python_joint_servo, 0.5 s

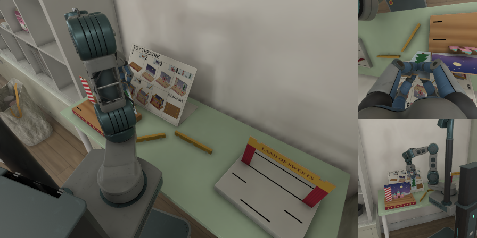R joints -29 -20 -8 119 42 75 -15, 419 183 270, 2 -24 -97, 91 40 -8, 5, tips 0 -11 157, 11 0 156, 0 12 156, -12 0 157. Torso joints 571. Base. Camera -200 -286 809, 67 23 -71, 33 -94 0
arm.servo_j([-0.508, -0.348, -0.137, 2.077, 0.730, 1.312, -0.264])
arm.gripper.move(0.005)
arm.move_thumb(0.000, -0.011, 0.157)
arm.move_index(0.011, 0.000, 0.156)
arm.move_middle(0.000, 0.012, 0.156)
arm.move_ring(-0.012, 0.000, 0.157)
torso.move(0.571)
base.move(0.000, 0.000, 0.000)

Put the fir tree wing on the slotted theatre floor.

arm.servo_j([-0.589, -0.200, 0.050, 1.974, 0.287, 1.299, 0.076])
arm.gripper.move(0.000)
arm.move_thumb(0.000, 0.009, 0.144)
arm.move_index(-0.018, 0.000, 0.135)
arm.move_middle(0.000, -0.016, 0.136)
arm.move_ring(0.017, 0.000, 0.135)
